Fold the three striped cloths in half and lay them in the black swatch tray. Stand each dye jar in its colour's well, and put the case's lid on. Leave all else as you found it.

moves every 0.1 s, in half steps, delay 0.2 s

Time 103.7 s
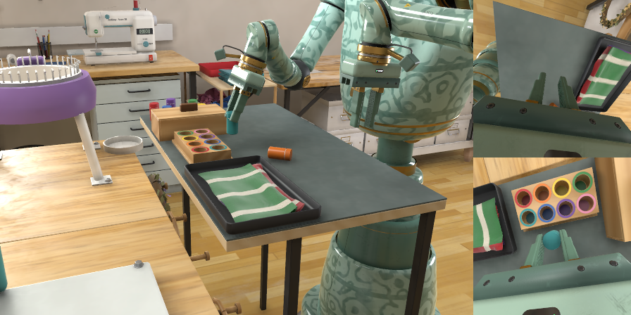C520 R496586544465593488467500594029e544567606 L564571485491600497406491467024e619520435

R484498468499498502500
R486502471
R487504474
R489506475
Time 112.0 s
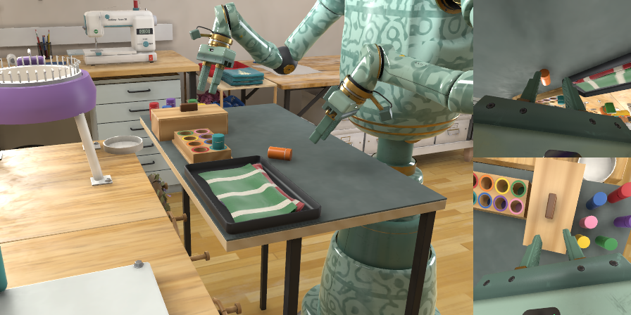C520 R479579595473593474431500573040e542564648 L547588516451584522446490416044e618546446

R492506534502494501500 L487516523511486509500
R492508534500496500500 L484518523511486509500
R491512532500494500500e511504509 L481518521509488508500
R492516530500494500500e511506504 L479518520508488509503
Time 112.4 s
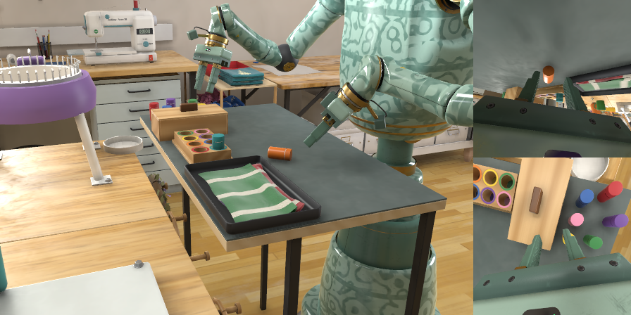C520 R476581604474593473427500569040e544563654 L543593522441577523458495409044e620555452

R494518527500496500500e510504506 L478516518509488508500
R496516523500496500500e510502506 L480514514508490507500
R496514519 L484512512506492506500
R498510512500498500500 L488508509504494505500
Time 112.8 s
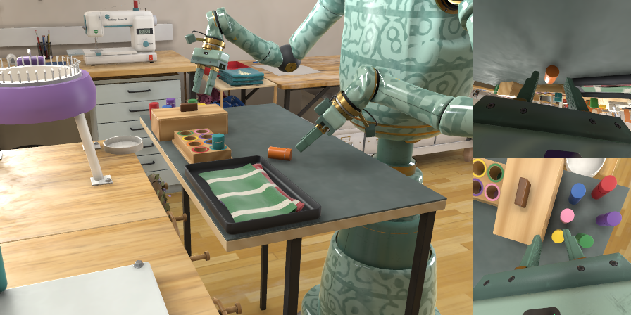C520 R475584610475593472424500566040e546564655 L539596526435573522466499406047e621560458

R499506506 L494504503
hold
hold
hold
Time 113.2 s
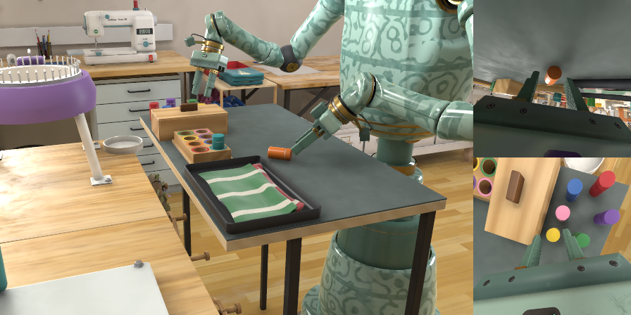C520 R474586612476593472424500565040e547564656 L537598527433571522469500405047e621562460

L495504501
L489508503
L486512504
L486516504
L485516503
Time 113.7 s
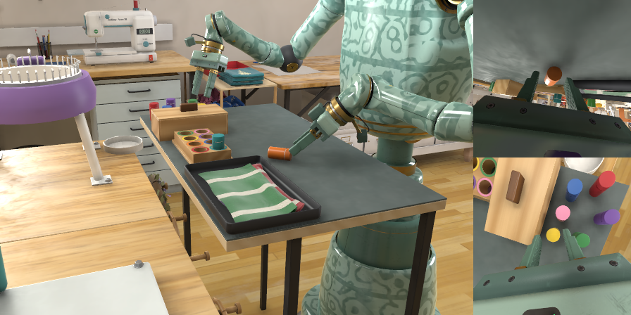C520 R474586612476593472424500565040e547564656 L535600527433571522469500405047e620563461

L485514503
L486512504
L491510504
hold
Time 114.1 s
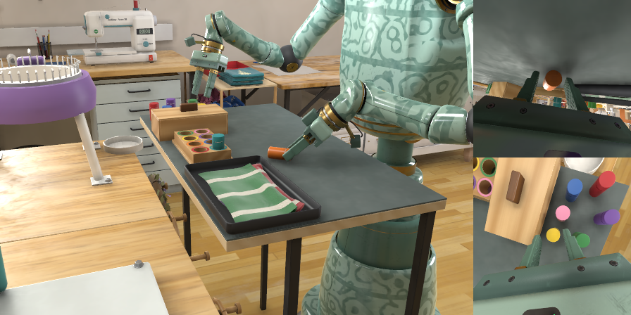C520 R474586612476593472424500565040e547564656 L531603528433571522469500405047e617564463

L500502500
hold
hold
L500498500500500500495
hold
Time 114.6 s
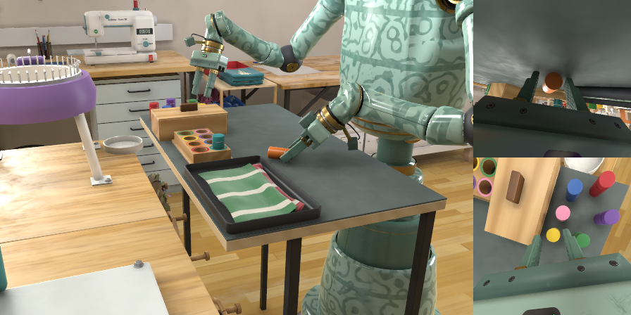C520 R474586612476593472424500565040e547564656 L531604528433571522469500405047e617564463

L500498500500500500495
hold
L500500500500500500495
hold
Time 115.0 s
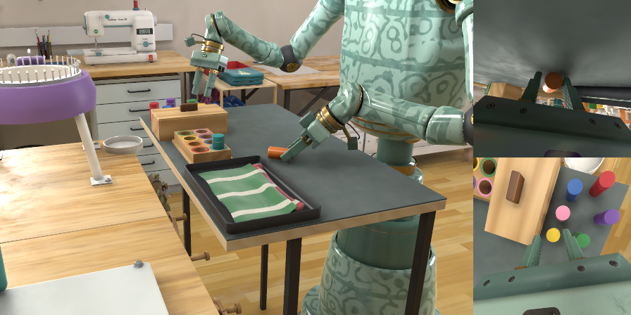C520 R474586612476593472424500565040e547564656 L531604528433571522469500405038e617564463

L502500501500500500495
hold
L502500501500500500495
hold
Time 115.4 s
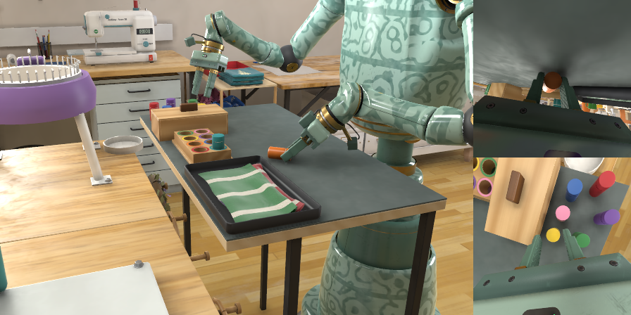C520 R474586612476593472424500565040e547564656 L531604528433571522469500405029e617564463

hold
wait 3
L500488500
L500476500
L500470500497502501500
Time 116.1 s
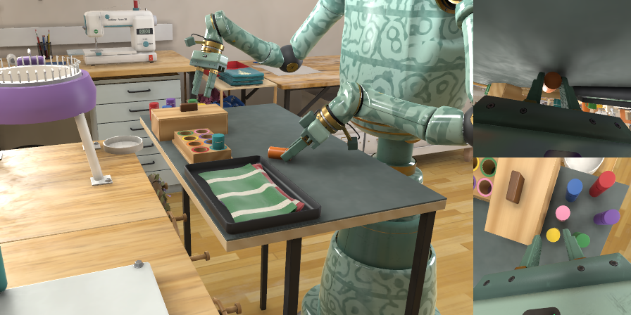C520 R474586612476593472424500565040e547564656 L531603528433571522469500405029e617564463

L500470500494506503500
L498472499488512505500
L498472499485516505500
L496472500483518506500
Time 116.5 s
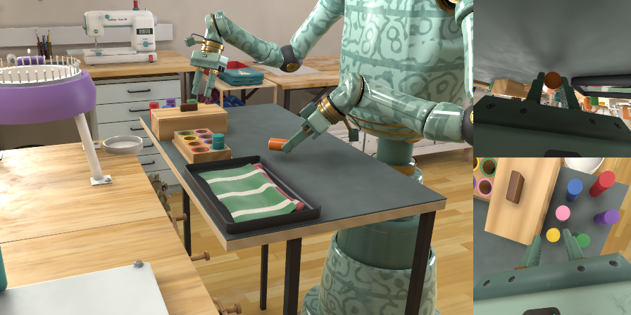C520 R474586612476593472424500565040e547564656 L531597528433571522464495407029e615563462

L495470501483520506500
L493470501483518506500
L490472501483518506500
L486472504481518505500
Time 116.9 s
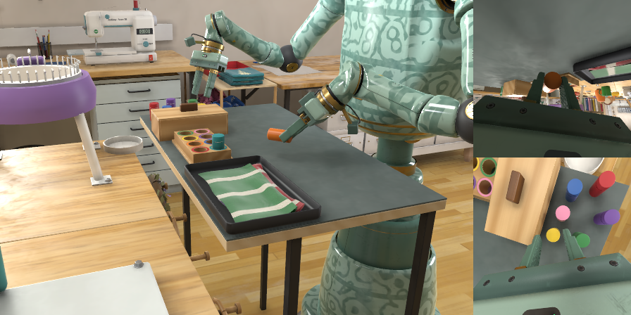C520 R474586612476593472424500565040e547564656 L529590528433571522452481414029e610560459

L485470503481518505500
L485472503481518505500e463480493
L482474503480520507500
L482478503480520507500
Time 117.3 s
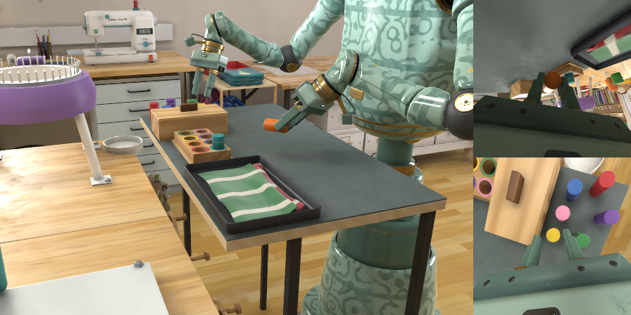C520 R474586612476593472424500565040e547564656 L526584529433571521442467426029e603556458

L482484503478520506500
L482486503478520506500
L480488502477522508500
L478490502475522507500
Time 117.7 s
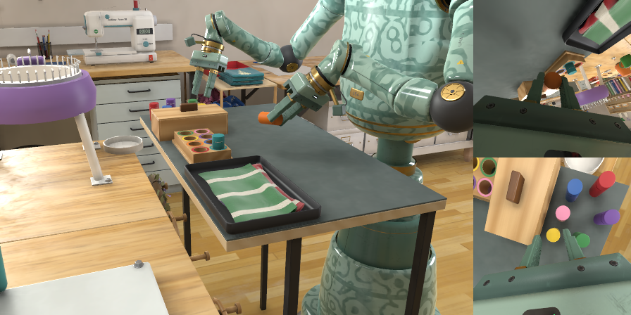C520 R474586612476593472424500565040e547564656 L522581530432571520434453442029e596553457

L476488502475522507500
L473488503475522507500
L473490503475522507500
L473492503475522507500
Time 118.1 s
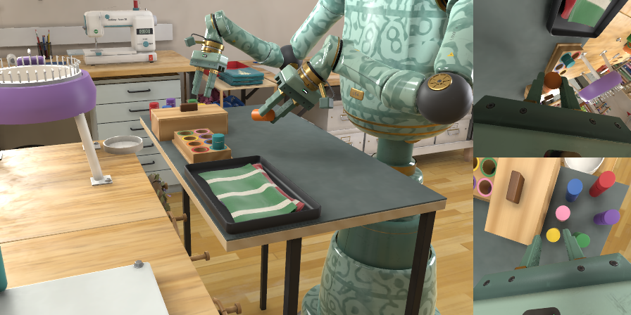C520 R474586612476593472424500565040e547564656 L517578530432571518428440464029e590549458

L471492502475522507500
L470492504475522507500
L469492505474524506500
L468492503474524506500
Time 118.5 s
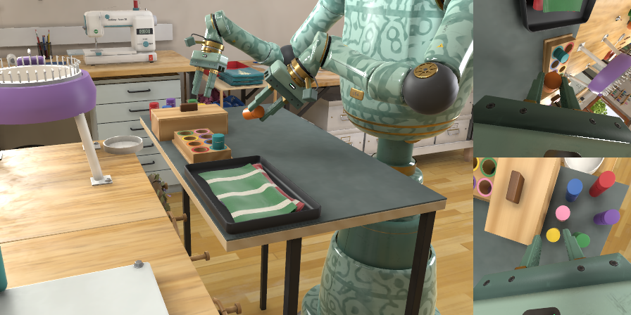C520 R474586612476593472424500565040e547564656 L510577531431571516427432489029e583545459

L468494503474524506500
L470494504474524506500
L472496505474522506500
L473496503474522506500
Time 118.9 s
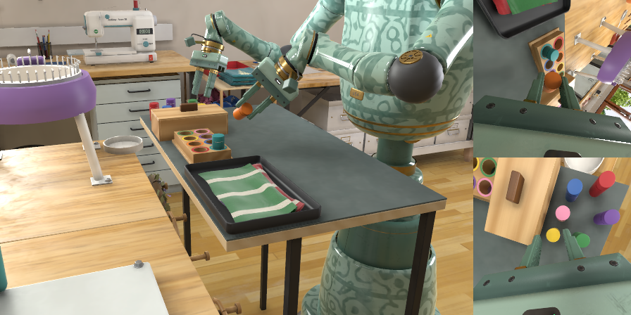C520 R474586612476593472424500565040e547564656 L503576532431571515431430516029e577540461

L473496503474524506500
L473496503474524506500
L473500503475522504500
L472500505475522504500
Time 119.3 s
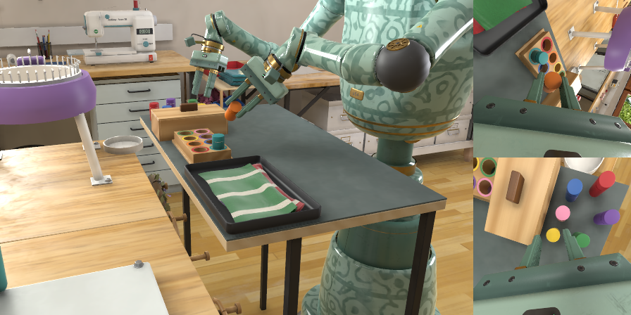C520 R474586612476593472424500565040e547564656 L497575532430571513439433542029e572535463

L472498505475522504500
L470498504475522504500
L470500504475522504500
L472500505476522505500
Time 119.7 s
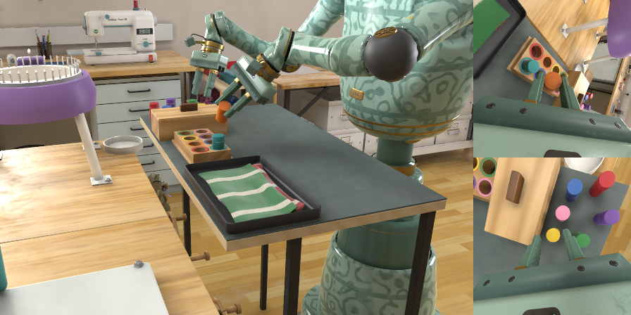C520 R474586612476593472424500565040e547564656 L490576533430571510450442564029e567531466

L472500505476520505500
L472500505477520503500
L475500504477520503500
L475500504477520503500
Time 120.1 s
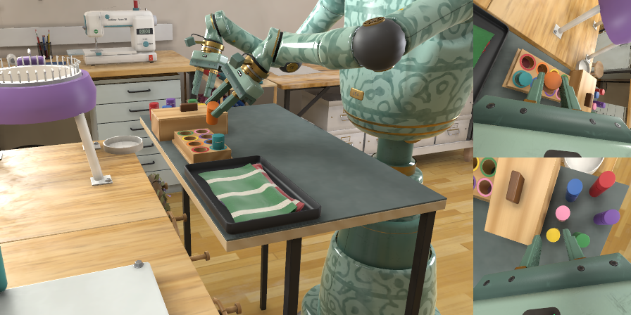C520 R474586612476593472424500565040e547564656 L484576534430571509463454581029e562527470

L477500503478520502500
L480500502478520502500
L485502503480518502500
L487502502480516502500
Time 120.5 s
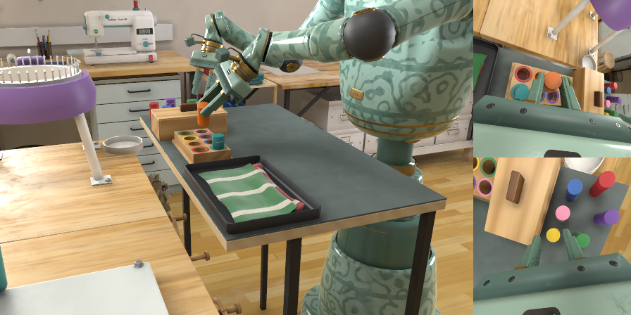C520 R474586612476593472424500565040e547564656 L478577535430571508478468592029e559523473

L490502501483516502500
L491502500483516502500
L495504501483516502500
L495506501483516502500
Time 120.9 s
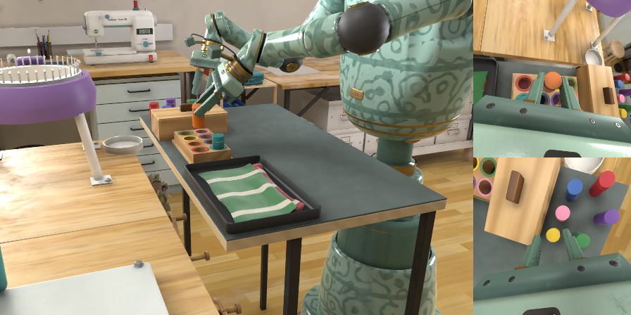C520 R474586612476593472424500565040e547564656 L476577535430571506490481598029e557521476

L496508500483516502500
L496510500486516501500
L497510501486516501500
L497512501487512502500
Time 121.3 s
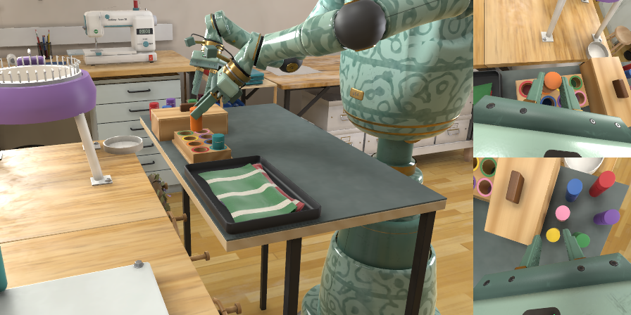C520 R474586612476593472424500565040e547564656 L474580536430571507503493600029e556520477

L496512502493508501500
L499514502
L498516499
L500516500
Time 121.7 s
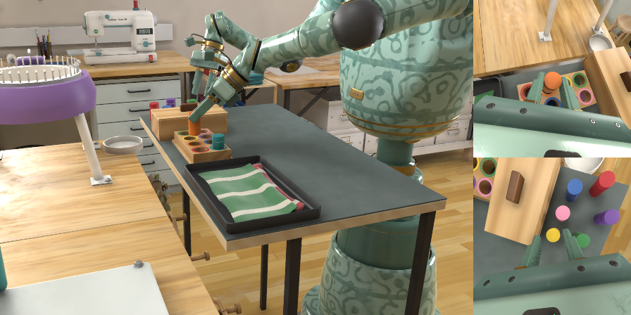C520 R474586612476593472424500565040e547564656 L473583536430571507509500600029e555520479

L500514500499500502500
L500508500
hold
hold
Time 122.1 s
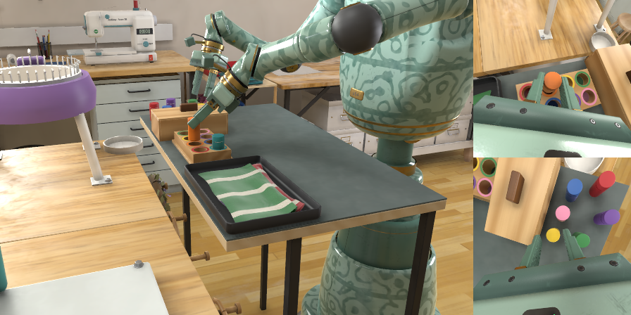C520 R474586612476593472424500565040e547564656 L473586536430571506509500600029e555522480

L503502502
L503506502
L502508501
L502508501
L502510501
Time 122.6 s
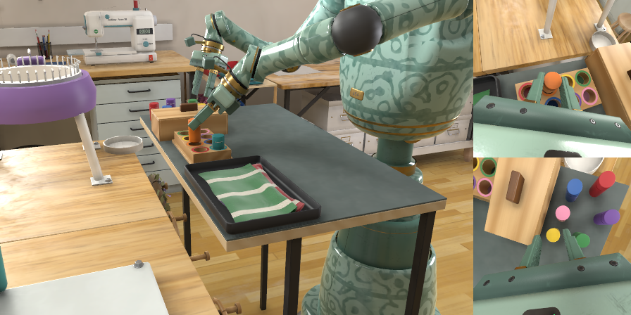C520 R474586612476593472424500565040e547564656 L473587536429571506509500600029e556523480

L502510501
L500512500
L500512500
L501514498
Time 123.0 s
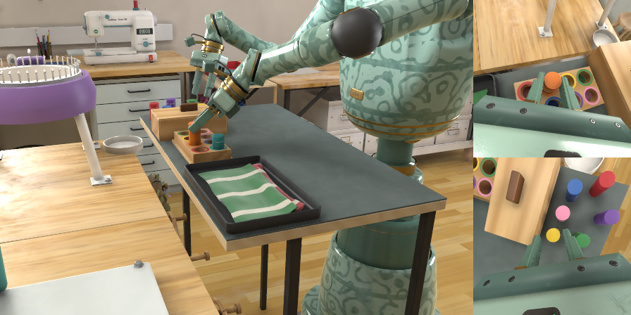C520 R474586612476593472424500565040e547564656 L473589536430571506509500600029e556525481

L503514499
L502514501
L500512500
L501508498
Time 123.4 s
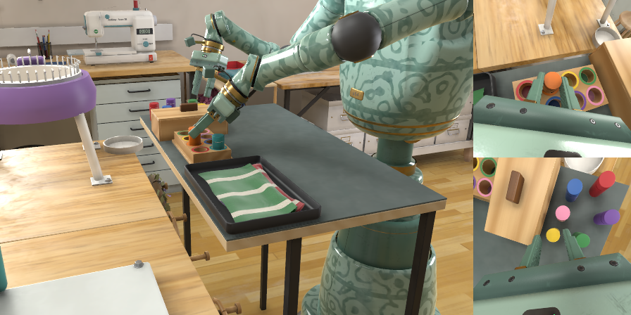C520 R474586612476593472424500565040e547564656 L474592536429571506509500600029e556527482

L503506499
hold
hold
L500502500
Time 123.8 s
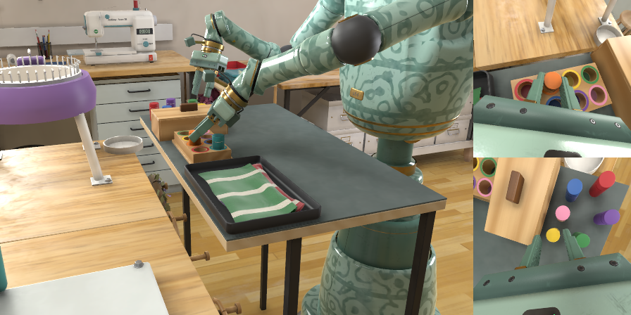C520 R474586612476593472424500565040e547564656 L473594536429570506509500600029e556528482

hold
L500502500500500500510
hold
hold
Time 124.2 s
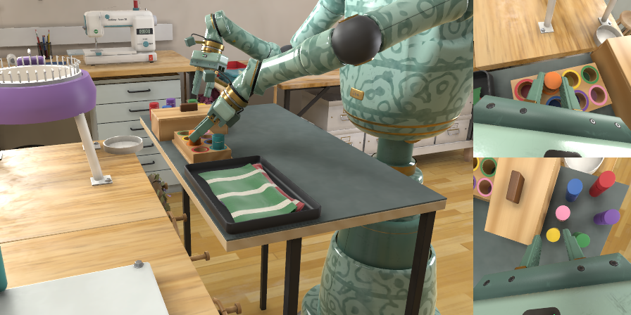C520 R474586612476593472424500565040e547564656 L473594536429570506509500600029e556528482

L500498500
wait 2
L503496499
L504486500
L507474499
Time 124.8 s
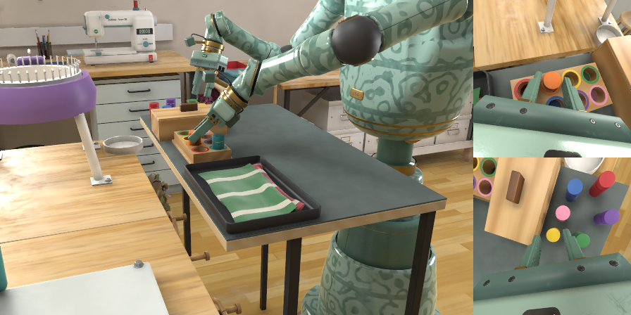C520 R474586612476593472424500565040e547564656 L473594536429570506509500600039e556528482

L514462499
L520456498e501470478
L513470498e499476486
hold
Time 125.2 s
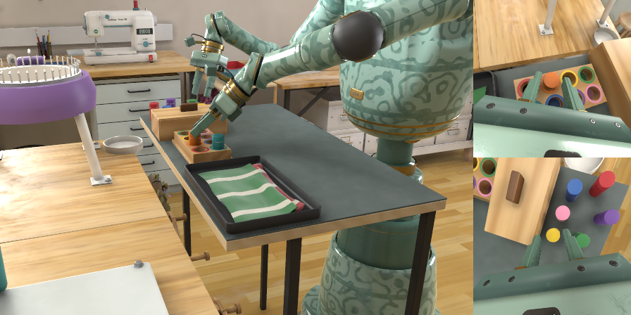C520 R474586612476593472424500565040e547564656 L476588536429570506509500600039e556523478

hold
hold
R501502498 L515490495
R501506498 L530482487
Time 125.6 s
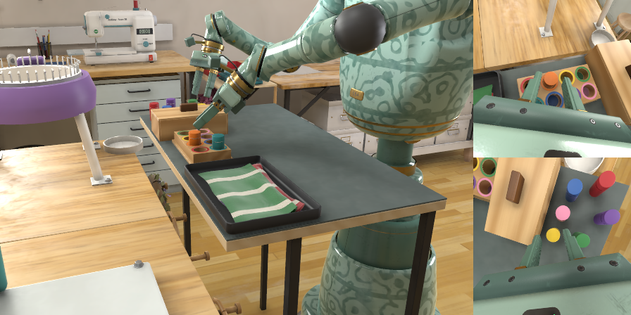C520 R474586612476593472424500565040e547564656 L477585536429570506509500600039e556522477

R500508496 L540476479
R500510496 L547474474
R499512497 L552474470
R499512497 L557476465
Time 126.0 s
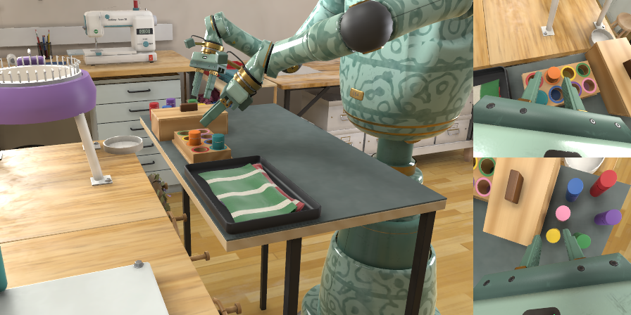C520 R474587611476593471424500565040e548565655 L483581532429570506509500600039e560519469

R499512497 L559482465
R501512498 L559488462
R501512498 L561494457501502498500
R501512498 L564498452501504498500
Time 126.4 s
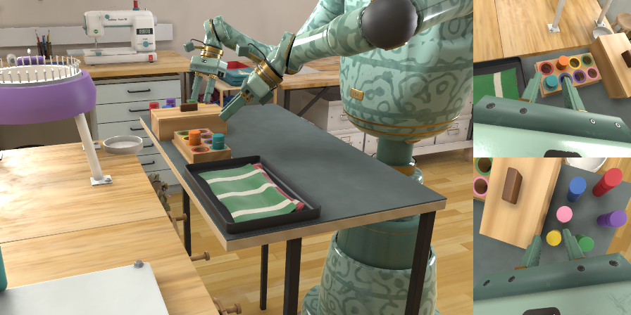C520 R474590611476593472424500565040e548566654 L496577525429570507509500600039e568517458

R501512498 L569500443498506499500
R500514500 L572502438498508499500
R500514500 L576504435500510500500
R500512500 L576502435500512500500
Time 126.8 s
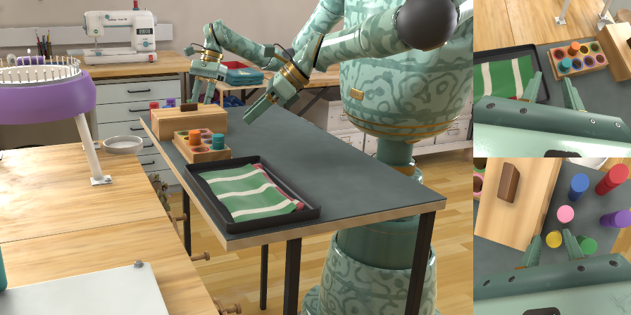C520 R474593610476593472424500565040e549567653 L510576514430571509513500599039e583515446

R500510500 L571502437501512498500
R500510500e505506491 L563502442501512498500
R500508500e505504491 L552502454500510500500
R502506501e503502495 L540502465500508500500
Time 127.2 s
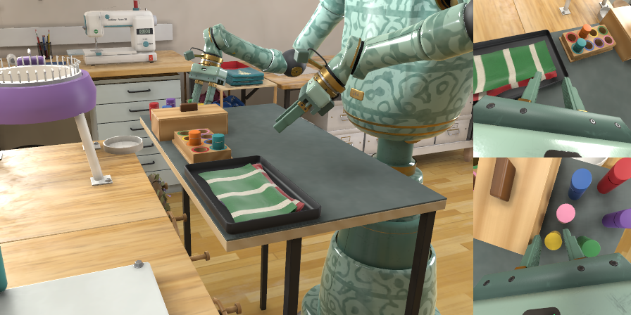C520 R474596610476593472424500565040e550568652 L526577500431571515521500598039e606512435

L523502481
hold
hold
hold
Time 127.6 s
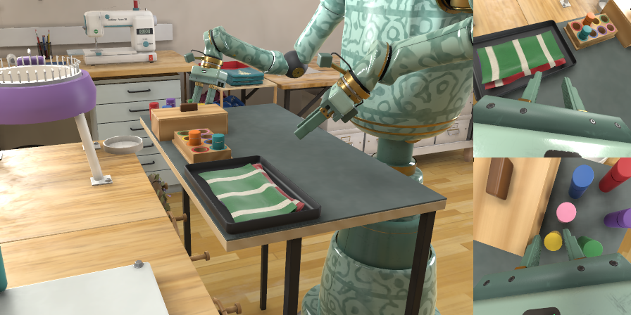C520 R474597610476593472424500565040e551568651 L533577493432571519526500597039e615510433

hold
hold
R500500500 L501500498
hold
L501500498
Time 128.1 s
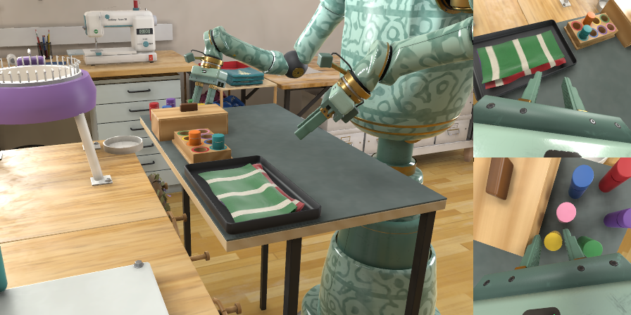C520 R474597610476593472424500565040e551568651 L533577493432571518526500597039e615510433

hold
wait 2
R500498500500500500496
R499498502
R499500502500500500496
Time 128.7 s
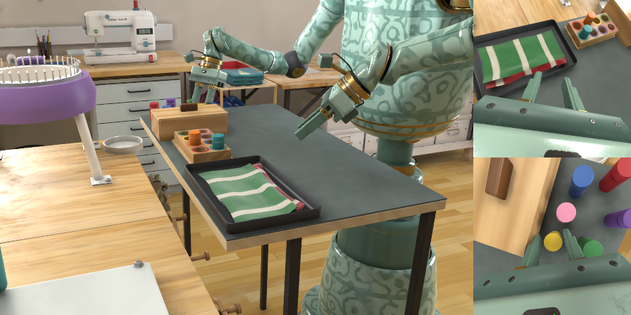C520 R474597610476593472424500565036e551568651 L533577493432571518526500597039e615510433

hold
R500498500500500500496
hold
R502500501500500500496
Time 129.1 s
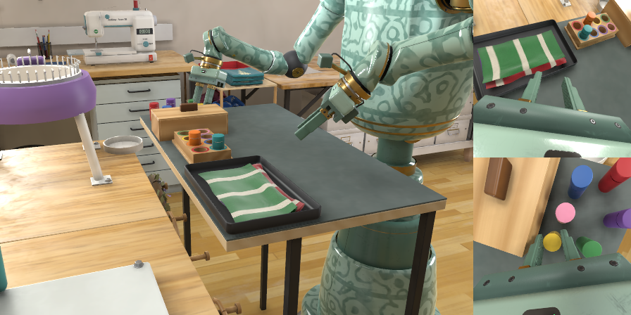C520 R473597610476593472424500565029e551568651 L533577493432571518526500597039e615510433

R502500501
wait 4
R500484500
R500468500
R500458500
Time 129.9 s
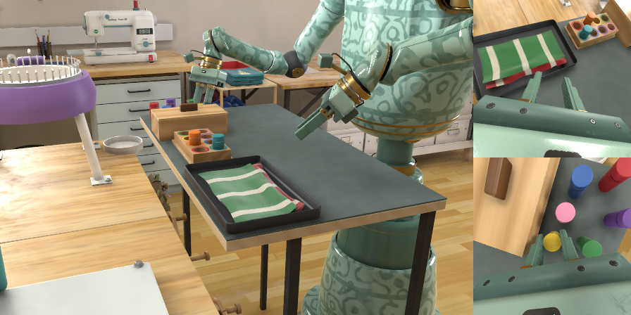C520 R474597611476593472424500565029e551568652 L533577493432571518526500597039e615510433

R500454500
R502452501
R502454501e482486508
R502462501
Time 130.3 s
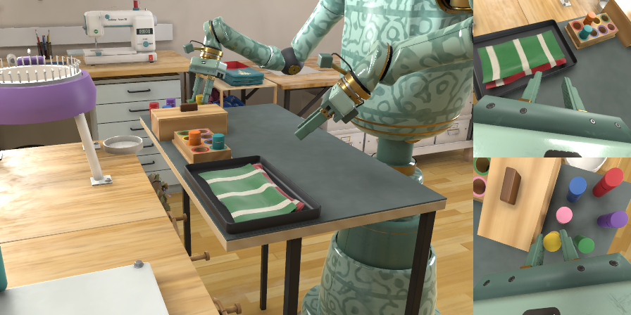C520 R473588610476593472424500565029e546564655 L533577493432571518526500597039e615510433

R501470498
R501478494502502501500
R502484488500506500500
R507488476500512500500
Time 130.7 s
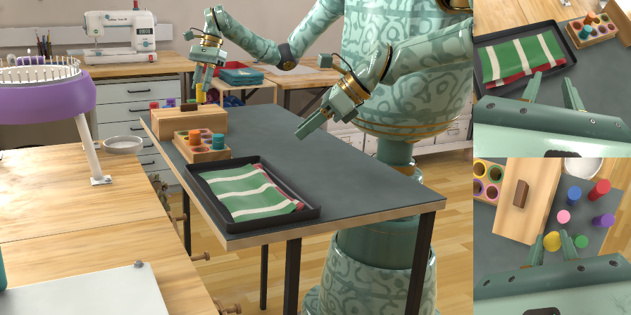C520 R474580610476593472424500565029e543562656 L533577493432571518526500597039e615510433

R510488467500516500500
R512490459500518500500e492506477
R513490452498520499500e492508470
R514492448500520500500
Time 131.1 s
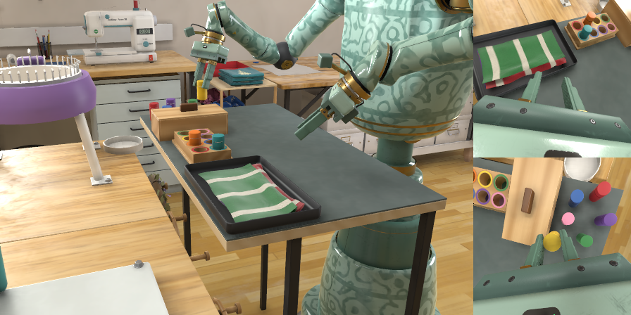C520 R475578604473593475431499572029e542562653 L533577493432571518526500597039e615510433

R514494448500520500500
R513494450499518502500
R512496451499516502500
R506498448498514499500
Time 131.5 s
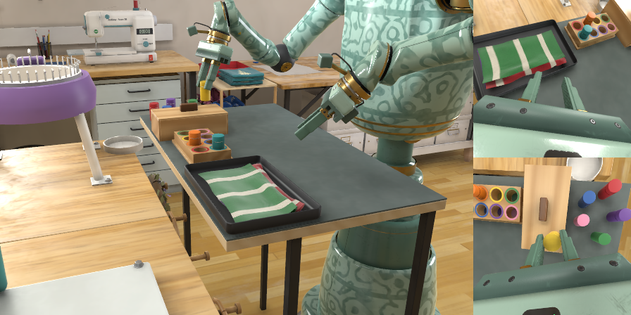C520 R478577593470593479443500582029e539563646 L533577493432571518526500597039e615510433

R501500445498512499500e488504449
R497498441500510500500e487504442
R493498436500510500500
R488500433500510500500
